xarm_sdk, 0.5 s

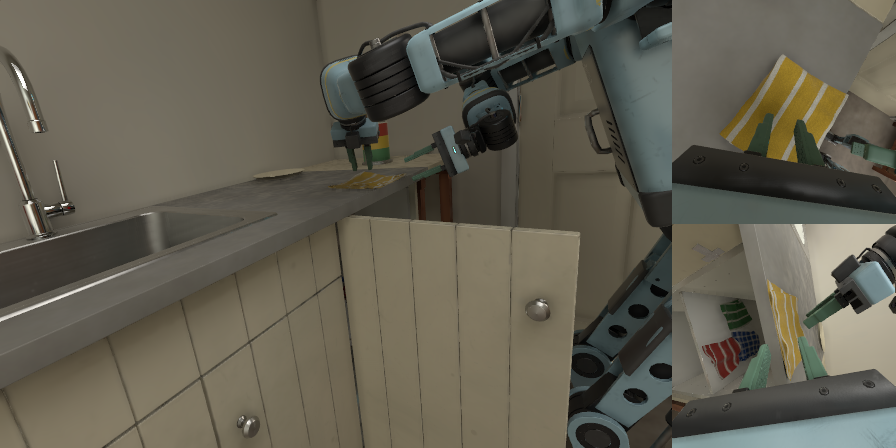R 455 -32 943, 91 22 -34, 35 1 94, 39. L 586 -7 960, 13 -44 -89, -96 -27 0, 30. Base. Camera 144 819 1064, 53 -80 -26, -85 -52 -12
right.set_servo_cartesian([455.5, -31.9, 942.9, 109.9, -3.8, 102.0])
right.set_gripper_position(301)
left.set_servo_cartesian([585.9, -7.4, 960.3, -179.8, -27.0, -74.3])
left.set_gripper_position(233)
base.move(0.0, 0.0, 0.0)

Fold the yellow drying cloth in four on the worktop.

right.set_servo_cartesian([471.7, -16.2, 927.1, 93.8, -0.2, 103.5])
right.set_gripper_position(325)
left.set_servo_cartesian([585.0, -16.4, 947.7, -179.6, -28.2, -72.3])
base.move(-0.1, 0.0, 0.0)
